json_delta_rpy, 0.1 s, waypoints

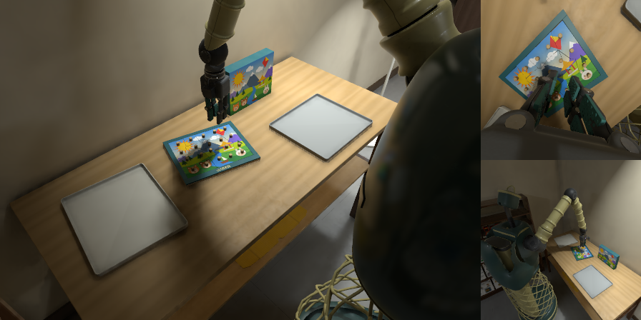R 636 -432 156, 0 0 -100, -97 24 0, 23. Base. Camera 307 462 859, 19 -69 -69, -96 -27 0

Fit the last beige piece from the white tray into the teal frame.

{"done": true}
